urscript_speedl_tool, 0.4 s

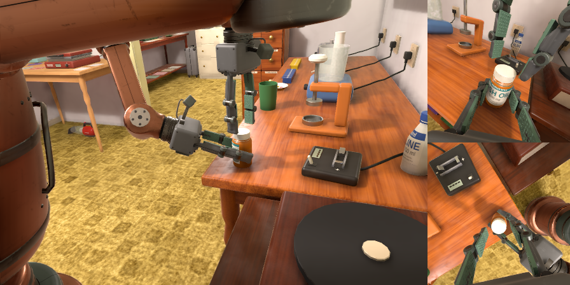R 49 248 627, 0 100 0, -64 0 -77, 60. L 49 334 627, 93 38 0, 0 0 -100, 46. Camera 372, -3 44 90, 100 7 0

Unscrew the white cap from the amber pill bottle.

speedl(in_tool([-0.001, 0.001, 0.053, 0.00, 0.00, 0.00]), a=5) # right
rq_move(153) # right
speedl(in_tool([0.000, 0.000, 0.000, 0.00, 0.00, 0.00]), a=5) # left
rq_move(188) # left
